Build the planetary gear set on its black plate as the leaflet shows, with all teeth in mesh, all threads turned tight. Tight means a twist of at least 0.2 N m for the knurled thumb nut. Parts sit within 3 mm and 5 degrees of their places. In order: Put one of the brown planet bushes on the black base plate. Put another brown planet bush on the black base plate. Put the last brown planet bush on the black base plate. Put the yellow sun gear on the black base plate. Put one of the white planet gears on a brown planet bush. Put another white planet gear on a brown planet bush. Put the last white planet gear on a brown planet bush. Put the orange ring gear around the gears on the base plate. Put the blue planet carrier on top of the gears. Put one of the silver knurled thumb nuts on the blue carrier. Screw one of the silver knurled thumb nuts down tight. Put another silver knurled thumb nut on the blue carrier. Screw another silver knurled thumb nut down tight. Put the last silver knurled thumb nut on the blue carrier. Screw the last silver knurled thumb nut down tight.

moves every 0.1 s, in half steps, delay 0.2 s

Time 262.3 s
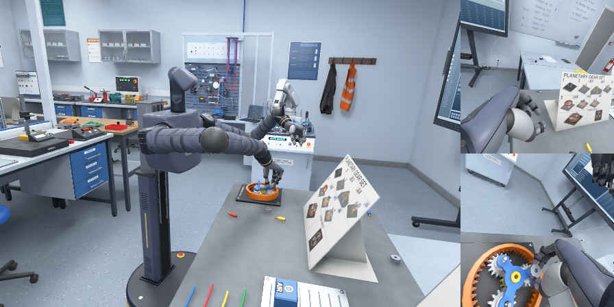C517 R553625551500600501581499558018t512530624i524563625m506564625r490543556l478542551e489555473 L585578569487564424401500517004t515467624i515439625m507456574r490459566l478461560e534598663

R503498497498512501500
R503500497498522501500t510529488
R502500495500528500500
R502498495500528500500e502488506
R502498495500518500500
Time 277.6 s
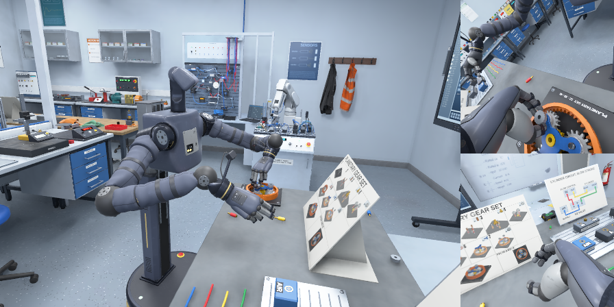C517 R532604447559564549564500423035t515522624i524571625m506572625r490540566l479539560e410600446 L537624546500600499563501577020t516471624i523435626m506437625r490457556l478458551e543598637

L498498501500500500500
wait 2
Lt501488497
hold
L499500503t500494499i500504499m500502500
L499502503502496499500t501500500i500499500m500499500
L498500505502490499500t500502500i500498500m500498500
L499498504502482499500t500503500i500497500m500497500
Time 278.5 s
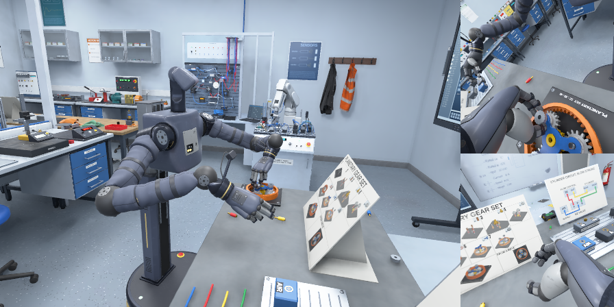C517 R531604447559564549564500423035t515522624i524571625m506572625r490540566l479539560e410600446 L537624546500600499563501577021t515472624i524435626m506437625r490457556l478458551e543598637

L499498503500476500500t500504500i500496500m500497500
L498500501500472500500t500508500i500492500m500491500r500501502l500501502
L500500500500456500500t500515500i500485500m500482500r501503503l500501503
L500500500500434500500t500512500i500488500m500486500r500502506l501502505
L501500502500420500500r500501504l501501503
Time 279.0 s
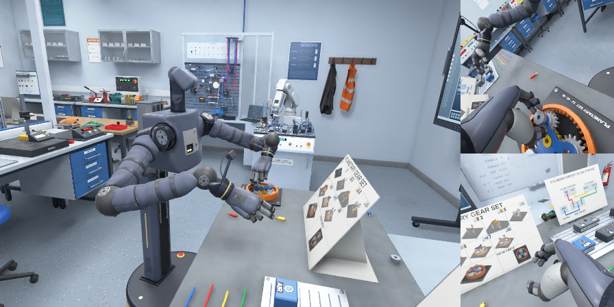C517 R531604447559564549564500423035t515522624i524571625m506572625r490540566l479539560e410600446 L537624546500600500545500589036t515479625i523427626m506428625r490458557l478458552e542599642

L500500500500416500500r500500503l500500502
L500498500500414500500r500500502l500500502
L499498498500414500500r500500502
L499500498500430500500r500500502
L500500500500452500500r500500502l500500501
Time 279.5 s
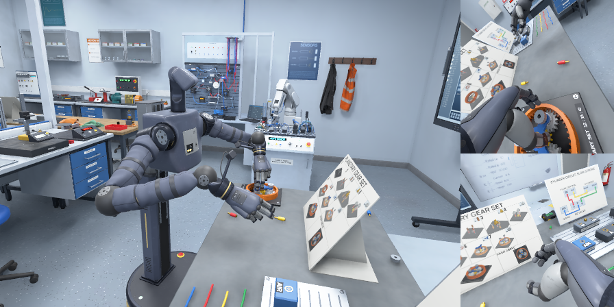C517 R531604447559564549564500423035t515522624i524571625m506572625r490540566l479539560e410600446 L537624546500600500470500595057t515489624i523418626m506417625r490460563l478460557e540600644

L495500504500468500500r500500502
L490500512500474500500
L490500512502482499500l501501501
hold
hold
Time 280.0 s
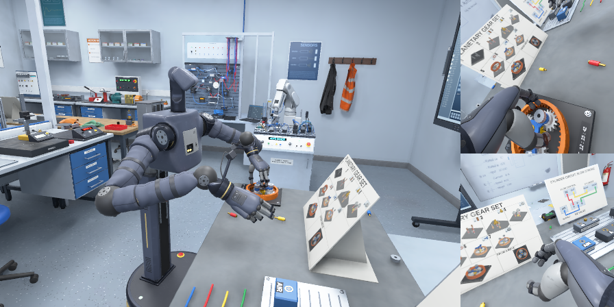C517 R531604447559564549564500423035t515522624i524571625m506572625r490540566l479539560e410600446 L536624548500600499435500576057t515489624i523417626m506417625r490460566l478460558e540603640

L500500500500500500500
R500500500 L493500509
L484500514
L473498501
L465500485
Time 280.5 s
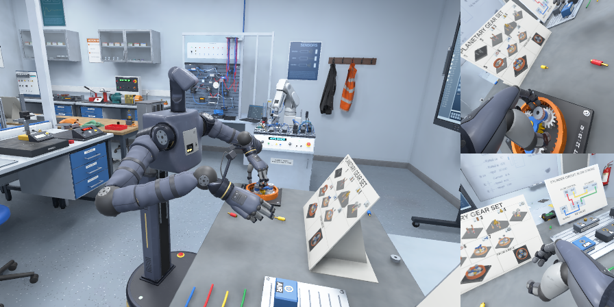C517 R531604447559564549564500423035t515522624i524571625m506572625r490540566l479539560e410600446 L534624549500600500434500575057t515489624i524417626m506417625r490460566l479461559e540603641

L462500490m501504500
L466500506m501507500
L478500521m500508499
L490502531m500509499
L509502537m499509499
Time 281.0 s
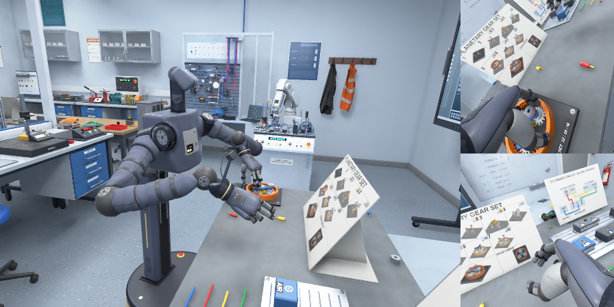C517 R531604446559564549564500423035t515522624i524571625m506572625r490540566l479539560e410600446 L526623548500600500434500576059t515489624i524417626m507412626r490460566l479461559e540605638

L529500538m498506499
L543502537
L544504529m498498500
L542502510m499496501
L533502490i499494500m500495501
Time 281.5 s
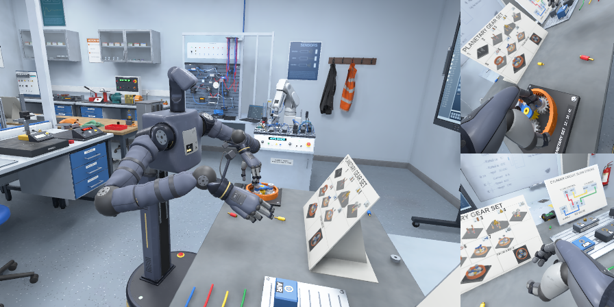C517 R531604447559564549564500423035t515522624i524571625m506572625r490540566l479539560e410600446 L530623557500600500435500576051t515489625i524422626m506423624r490460566l479461559e538602650

L522502477i500493500
L511500471
L492500467i502493500
L474500465e511502455
L462500467
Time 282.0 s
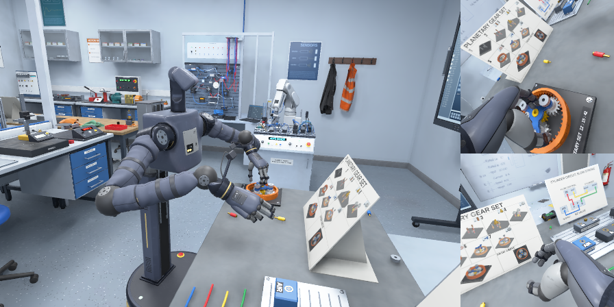C517 R532604447559564549564500423035t515522624i524571625m506572625r490540566l479539560e411600446 L537624554500600500434500575057t515489625i522415626m506418625r490460566l479461559e539603645

L459498475i501503500
L461500491i500503500
L467500508i500503500m501507499
L478500521i499503500m500508499
L489500529m499509499
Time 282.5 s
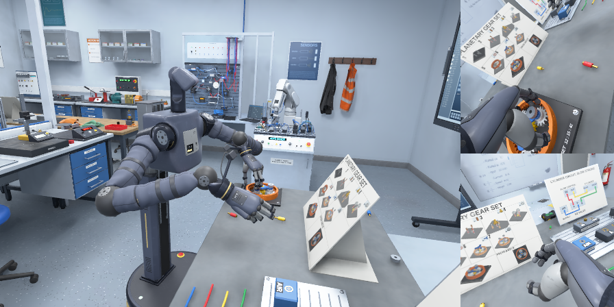C517 R531604446559564549564500423035t515522624i524571625m506572625r490540566l479539560e410600446 L528624548500600500434500575060t515489624i524415625m507412626r490460566l479461559e540604637

L509500537m499509499
L529502538m498505500
L543502537m498502500
L544504529m498497501
L542502510i499495500m499496501
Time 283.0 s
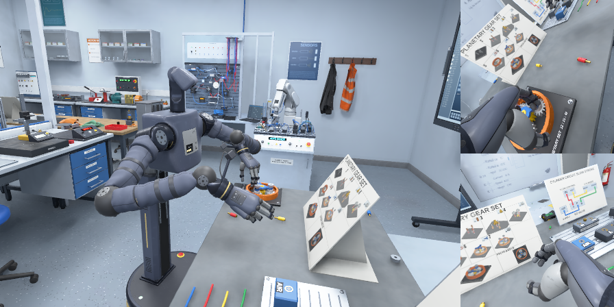C517 R531604447559564549564500423035t515522624i524571625m506572625r490540566l479539560e410600446 L528623555500600500435500576053t515489625i524419625m507424624r490460566l479461559e538603648

L533502492i500493500m500496501
L522502479i501492500m500497500
L511502471i501492500m500498500
L491500465i501493500m500499500
L472498463i502495500
